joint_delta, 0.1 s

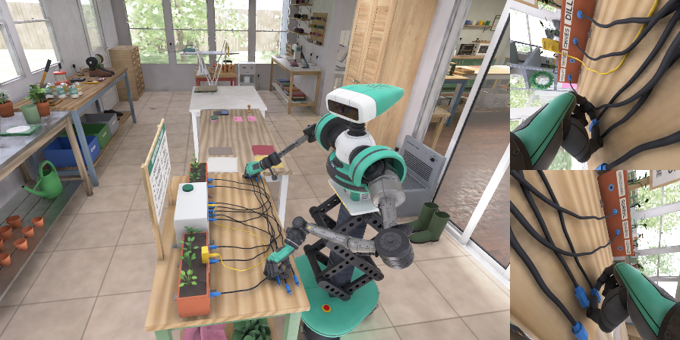R joints -3 67 -17 125 3 -66 33, 445 -387 1, 13 -57 -81, 99 16 4, 2, tips 17 34 106, 18 58 107, 7 43 69, -10 40 61, -21 40 55. L joints 45 71 -70 125 7 -85 56, 434 357 1, 0 60 -80, -100 -6 -4, 2, tips 17 -34 106, 19 -58 108, 6 -44 70, -10 -40 62, -21 -39 56. Torso joints 236. Base. Camera 640 1030 864, -14 -86 -49, -99 14 3

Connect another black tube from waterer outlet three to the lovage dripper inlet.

R484528526527523487508498t501506497i501493497m500500497r500500498l500500499 L506516510528516486492498t502486492i502515491m500500498r500500497l501500498 B500500500
